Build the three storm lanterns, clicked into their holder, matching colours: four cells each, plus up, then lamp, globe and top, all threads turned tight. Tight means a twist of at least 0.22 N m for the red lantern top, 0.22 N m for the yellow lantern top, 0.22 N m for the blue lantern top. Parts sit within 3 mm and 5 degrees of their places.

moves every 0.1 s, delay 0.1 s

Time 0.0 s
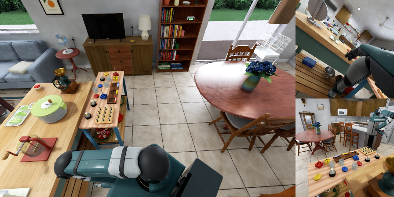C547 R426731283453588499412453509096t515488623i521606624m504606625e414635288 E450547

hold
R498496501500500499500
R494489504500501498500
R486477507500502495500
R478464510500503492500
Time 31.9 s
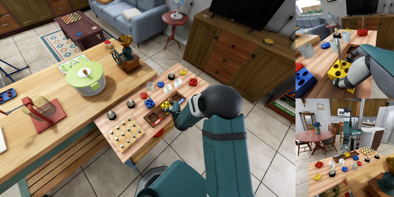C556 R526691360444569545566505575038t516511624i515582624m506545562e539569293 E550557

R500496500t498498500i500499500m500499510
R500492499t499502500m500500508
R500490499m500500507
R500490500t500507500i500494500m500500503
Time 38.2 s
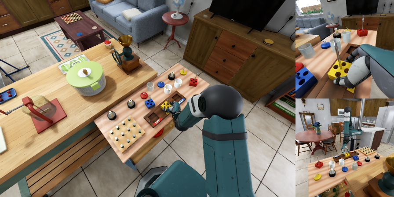C556 R526691359444570545566505575032t515515624i515579625m506544566e539569293 E550557

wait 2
R501499500t502528493i504471493
R501500500t500501500i500499500m500500501
R500500499t500498500i500503500
R500500499t500497500i500505500
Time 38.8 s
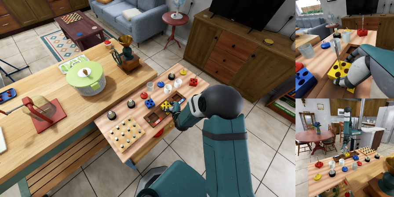C556 R526691359444569545566505575034t515513624i515579625m506544563e539569293 E550557

Rt500490499i500510500m500500503
R500499500t500491499i500509500m500500506
R499493500t500497500i500502500m500500506
R499485500t500502500i500497500m500500506
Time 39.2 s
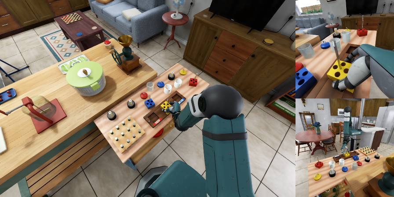C556 R526691359444569545566505575047t515504624i515588625m506544567e539569293 E550557

R499477500t500504500m500500504
R500472499t500503500m500500503
R499469500
R498468501t500506500i501493500
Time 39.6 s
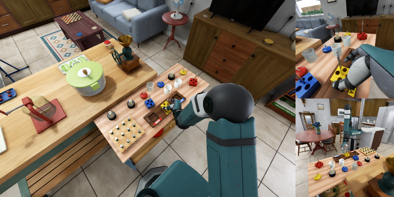C556 R526681359444569545566505575043t515507624i515586625m506544573e539561288 E550557

R491467503499497499500t500512500i501487500
R482467505499494497500t500512500i500487500
R467473510499490495500t500510500i500488500
R455482513498487493500t500508500i500496500
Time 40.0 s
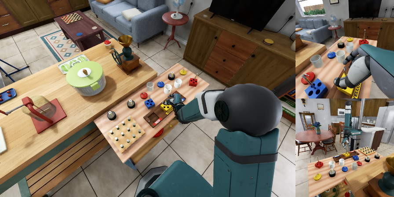C556 R522667360443571542563504578027t515517624i515574625m506544574e538551278 E550557

R450491515498485493500t500508500i500496500
R453497514499486493500t500502500i500494499
R465501509500490495500t502517495i503478493m500500498
R479503505500494498500t500504499i500496499m499500500
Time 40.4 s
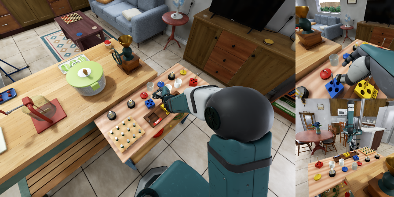C556 R502663366444578528546500589015t515525624i515567625m506544574e531550276 E550557

R490503502t502520494i503485495m500500498
Rt499493502i498510503m500500502
Rt500506499i500496499m500500499
Rt499489504i498512504m500500502
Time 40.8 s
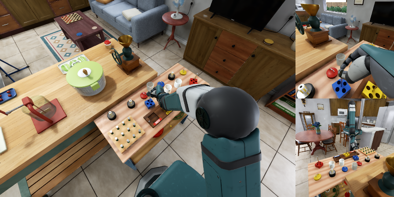C556 R496664367444579526541500591000t516539621i518554622m506544573e529552278 E550557

Rt499497502i499503502m500500501
R500503499t500499501m500500501
R500507499t500501500
R500511499t500504499i500498499m500500499
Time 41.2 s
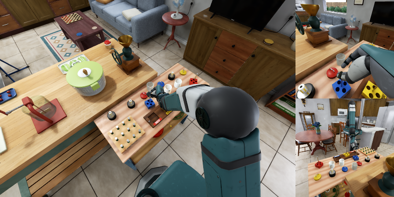C556 R496664367444579526541500591006t515532624i516562625m506544574e529552278 E550557

R500513500t500499500i500500501m500500501
R500512500t500499501i500501501m500500501
R501509500t500502501i500497501
R501505500i501494500
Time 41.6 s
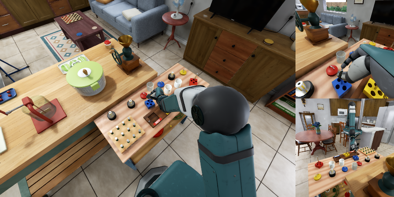C556 R496669367444579526541500591004t515533624i516561626m506543575e528555281 E550557

Rt500505500i501493500
Rt500505500i501493500
Rt499505500i500494499
Rt500501500i500496499m500500499
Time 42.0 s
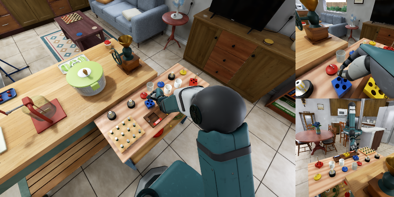C556 R496671367444579526541500591000t515537625i517555626m506544575e528556282 E550557

Rt501504498i501494498m500500497
R498497499500499499500
R496495499499497497500m500500497
R496494501497493492500t500504499i500496499m500500497
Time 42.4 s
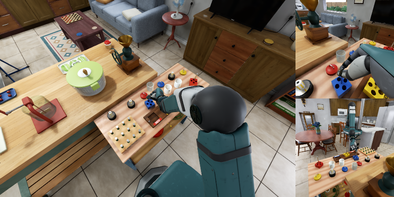C556 R496670367445579525541499591000t515537625i517554626m506544572e528556281 E550557

R496495502495489487500
R496497502495486484500
R496498501496485484500
R497498501497484485500
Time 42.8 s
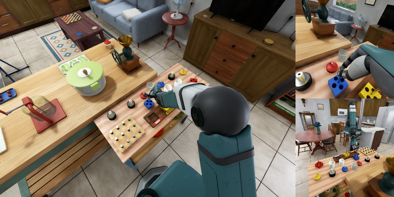C556 R495669367456589513526499596000t515537625i516554626m506544570e527554280 E550557

R497498501498484485500
R496498501499483486500
R496499500499483486500
R497499500500485489500
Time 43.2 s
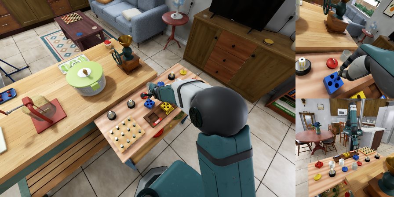C556 R494669367476597502502499600000t515537625i516554626m506544569e526554280 E550557

R498499500501489492500t501506498i501495498m500500499
R499500499500494496500
R499500499500498499500
R499499500
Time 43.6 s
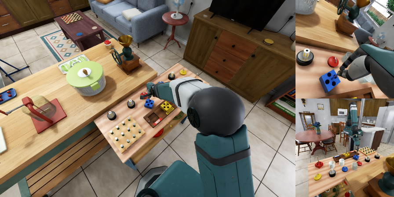C556 R494669367489599499485500599000t515538624i516553626m506544569e526555280 E550557

hold
hold
hold
R504501500500504503500t501510497i501489497
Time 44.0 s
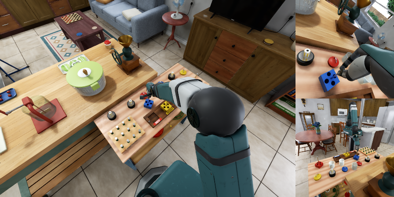C556 R493669367489599499484499599000t515538624i517553626m506544569e526555280 E550557

R508502500500508505500t502518493i503481492m500500499
R508502500499509506500t503525490i505475488m500500497
R505502499499508505500i504477488
R499503498500504503500m500500497
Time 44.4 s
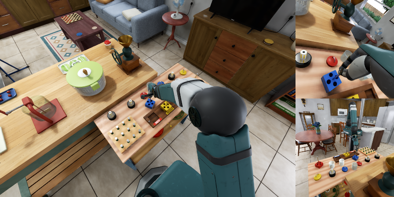C556 R495669367483599500494499600000t515541623i518549625m506544567e527555280 E550557

R495502496500500501500t504520491i504478489
R496502497t503507497i501492496m500500501
Rt501482502i498519502m500500506
R500501499t501464502i498538501m500500506
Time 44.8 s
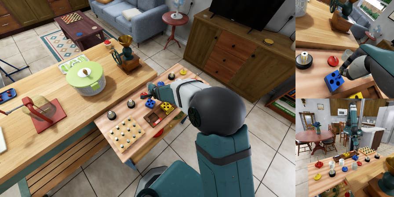C556 R494670366480598500497499600000t514541623i517550625m506544565e526555280 E550557

R500501499t500464501i498538500m500500503
R500501500t500477499m500500502
R500501500i500508499m500500504
R501501500500504503500
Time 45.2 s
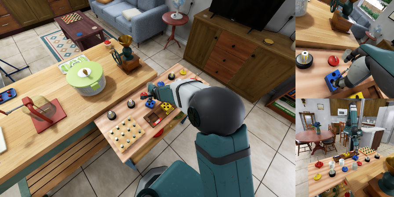C556 R494671366480598500497499600044t515507625i515588626m506543571e526555280 E550557

R502502499501508507500
R503502498501512510500
R504502498501513511500
R504503498502513512500
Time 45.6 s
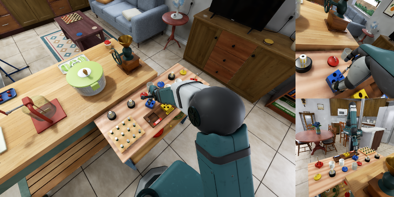C556 R494672366472596503508499600049t515503624i515590626m506543574e526555280 E550557

R503504498503513512500
R503504498503512513500
R504504498504512513500
R504503498505511513500
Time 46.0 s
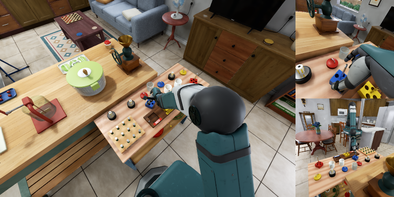C556 R495673365456589513527499596049t515503624i515590626m506544574e527556281 E550557

R503504497506510513500
R502507497506509512500
R502508498505507511500
R501509499503504507500
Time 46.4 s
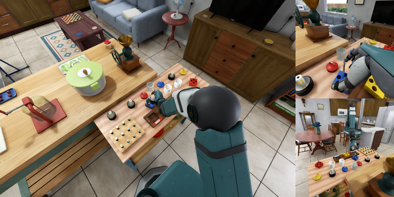C556 R496675365443577528542498591049t515503624i515590626m506544574e527559284 E550557

R501510500501502503500
R501510500
R500509500
R500509500
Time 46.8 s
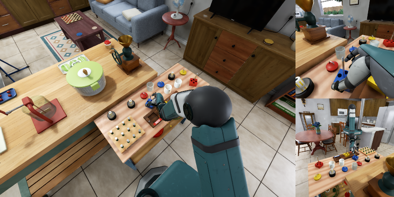C556 R496679365439573532546499589049t515503624i515590626m506544574e526563287 E550557

R500510500
R500509500
R500509499
R501509499
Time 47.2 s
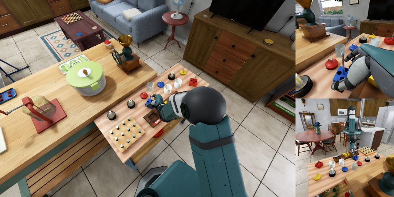C556 R496683365439573532546499589049t515503624i515590626m506544574e526566289 E550557

R501510500
R500512500
R500513500
R500513500
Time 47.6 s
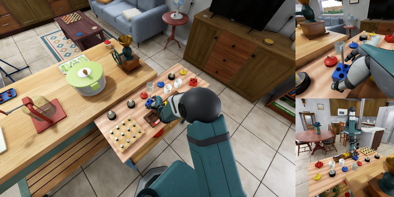C556 R496687365439573532546499589049t515503624i515590626m506544574e525569291 E550557

R501512500
R501508499
R500502500
hold
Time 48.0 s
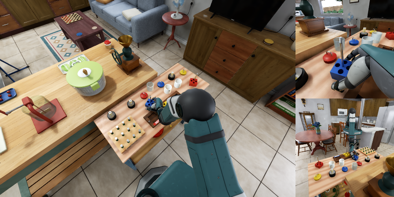C556 R496692365439573532546499589049t515503624i515590626m506544574e525573293 E550557

hold
R503500501
R505500501501501500500
R507500502
R507500502500501500500t500505500i500496500
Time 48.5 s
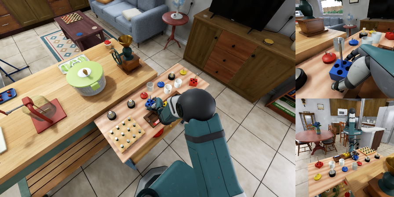C556 R497692365440572533546498589049t515503624i515590626m506544574e525574293 E550557

hold
Rt500505500
Rt500504500i500496500
Rt500504500
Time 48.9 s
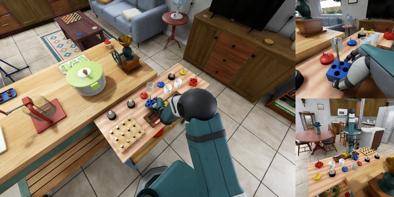C556 R499692366440573534547498588041t515509624i515586626m506544574e526574294 E550557

Rt500504500i500496500
Rt500504500i500496500
Ri500496500
Rt500503500i500496500
Rt501507499i501491499m500500499
Rt502525496i503474495m500500497
Rt504541488i505460487
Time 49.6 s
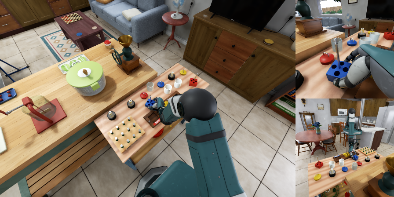C556 R499692366440573534547498588034t515513624i515580626m506544574e526574294 E550557

R500498500t504545485i505457484m500500497
R500492500t505547483i505455482m500500497
R500483500m500500497
R501469500m500500497
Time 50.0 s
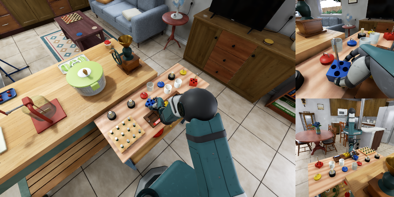C556 R499690366440573534547498588031t514515624i516579625m506544570e526571292 E550557

R502457499m500500497
R505452500500501500500
R510453502500502501500m500500497
R519461504500504500500
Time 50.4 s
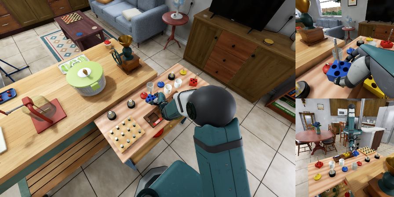C556 R500674366440573534548498588031t515515624i515579625m506544566e529560285 E550557

R529472507500506500500
R542488510500508500500m500501498
R551501512500510500500
R555511513500511500500
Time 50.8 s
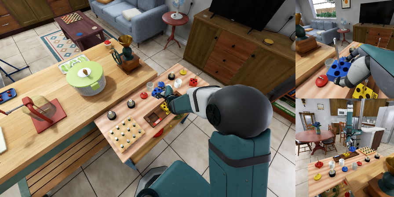C556 R513662369443572539555498583031t515515624i515579625m506544564e535551279 E550557

R556516513500511500500
R554521512500510500500
R550526511500509500500
R539532509500507500500
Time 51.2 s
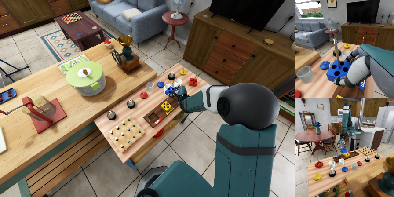C556 R536669375450572547568499574032t515515624i515579625m506545563e544557284 E550557

R529536506500505500500
R516530503
R507521500
R502510499
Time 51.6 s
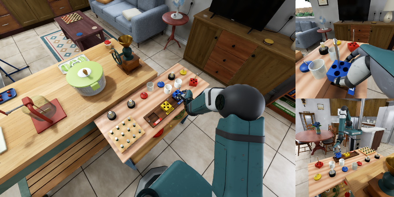C556 R548683378453572551573499568032t515515624i515579625m506545563e550568292 E550557

R501504499
R501501499500500500500
hold
hold
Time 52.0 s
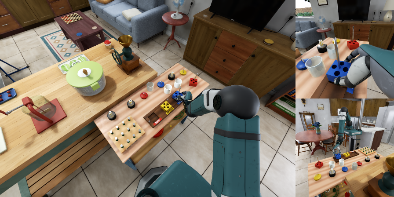C556 R548686378454572551573499568032t515515624i515579625m506545563e550570294 E550557

R500499500
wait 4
R500499500
hold
hold
hold
R499502499501500501500
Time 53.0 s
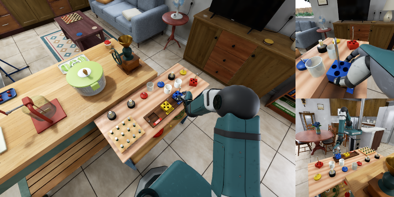C556 R549686378454572551573499568032t515515624i515579625m506545563e550570294 E550557

R499504499502501502500
R499504499
R500503500
R500504500
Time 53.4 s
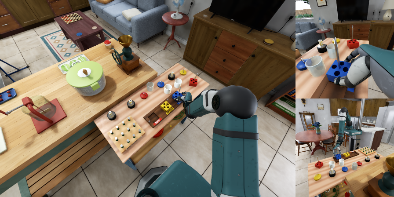C556 R548687378453571553574499567032t515515624i515579625m506545563e550572294 E550557

R500505500
R500504500
hold
hold
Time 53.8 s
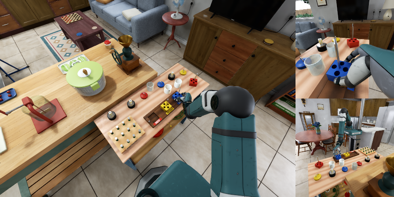C556 R548689378453571553574499567032t515515624i515579625m506545563e550573295 E550557

hold
R500500499
R500502499
R500503500
R500503500
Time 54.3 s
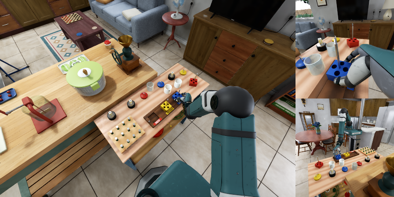C556 R548690378453571553574499567031t515515624i515579625m506545563e550574296 E550557

hold
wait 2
R500500500t502525495i503475495
Rt500499500i500499500
Rt500498500i500502500
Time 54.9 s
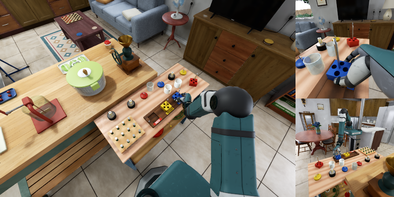C556 R548690378453571553574499567033t515514625i515580625m506545563e550575296 E550557

Rt500497500i500504500
Rt500490499i500508500m500499503
Rt500492499i500508500m500500506
Rt500497500i500503500m500500506
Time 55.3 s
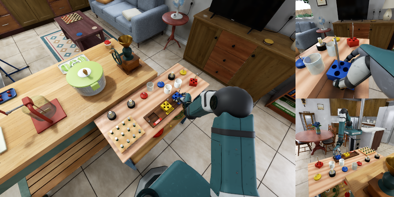C556 R548690378453571553574499567043t515508624i515586625m506544565e550575296 E550557

Rt500502500i500497500m500500506
Rm500499505
Rm500499504
hold
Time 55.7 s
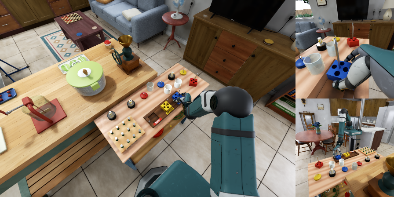C556 R548690378453571553574499567042t515508624i515585625m506543573e550575296 E550557

hold
Rt500501501
hold
Rm500500501
hold
R500498500
R500494500
R500491499
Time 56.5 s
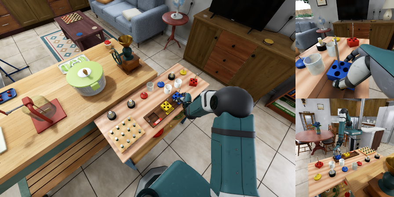C556 R548690378453571553574499567041t515509625i515585625m506543574e550574296 E550557

R500490499
R500492500
hold
hold
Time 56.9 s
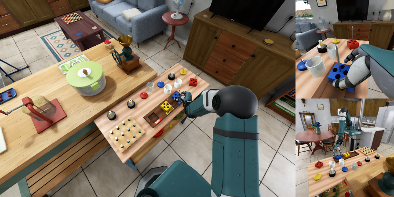C556 R548686378453571553574499567041t515509625i515585625m506543574e550571294 E550557

Rt500503500i500494500
Rt500509500i500490500
R500501500i501495500
Rt500507500i500495500
Rt501508498i501488498m500500499
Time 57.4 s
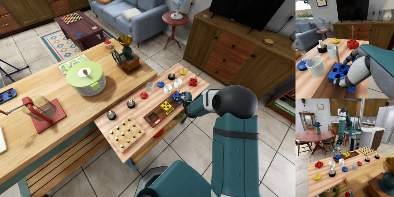C556 R548687378453571553574499567030t515515625i515577625m506543574e550571294 E550557

Rt501502500i500498500m500501500
Rt501509498i501490498m500500498
Rt500498500i500501500m500500501
Rm500500501
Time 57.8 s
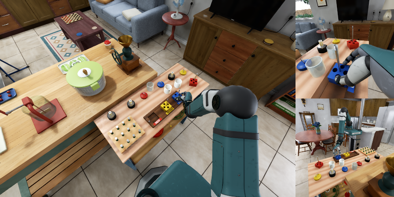C556 R548687378453571553574499567023t515521624i515574625m506544574e550571294 E550557

hold
hold
hold
hold
R500503500
